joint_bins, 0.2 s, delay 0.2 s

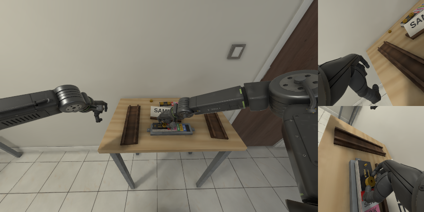R joints 110 29 -129 103 -101 25 -146, 530 -41 41, 0 0 -100, 66 75 0, 17, tips 14 19 90, 14 60 91, 5 37 62, -8 33 55, -18 33 50. L joints 116 66 -116 118 66 -61 60, 520 263 133, 0 0 -100, -100 0 0, 33, tips 13 -8 91, 13 -70 93, 6 -37 62, -9 -34 56, -18 -32 49. Torso joints 677. Base. Camera 139 -1 507, 77 -2 -64, -2 -100 0

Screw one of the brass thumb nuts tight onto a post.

128 128 128 129 128 128 128 30 129 132 128 128 124 128 128 128 128 128 128 128 128 128 128 128 128 128 128 128 128 128 105 128 128 128 128 128 128 128 128 128 128 128 128 128 128 128 128 128 128 128
